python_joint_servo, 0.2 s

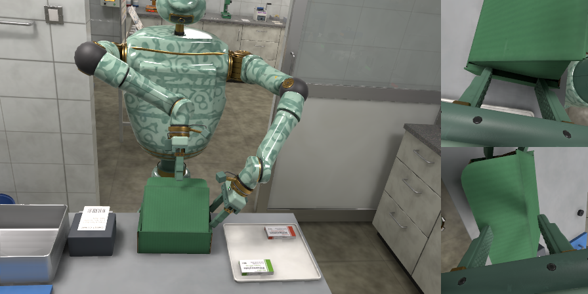R joints 111 8 -119 111 90 -78 43, 444 -4 195, 46 0 -89, 89 -1 46, 67. L joints 99 25 -136 78 -35 40 84, 511 104 92, -3 -56 -83, -100 5 0, 64. Torso joints 402. Base. Camera 1438 -88 822, -87 18 -46, 15 98 10
right.servo_j([1.940, 0.136, -2.071, 1.934, 1.569, -1.369, 0.754])
right.gripper.move(0.067)
left.servo_j([1.735, 0.435, -2.375, 1.354, -0.615, 0.706, 1.470])
left.gripper.move(0.064)
torso.move(0.402)
base.move(0.000, 0.000, 0.000)

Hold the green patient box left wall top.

right.servo_j([1.883, 0.125, -2.070, 1.824, 1.614, -1.337, 0.659])
left.servo_j([1.712, 0.418, -2.376, 1.324, -0.618, 0.707, 1.465])
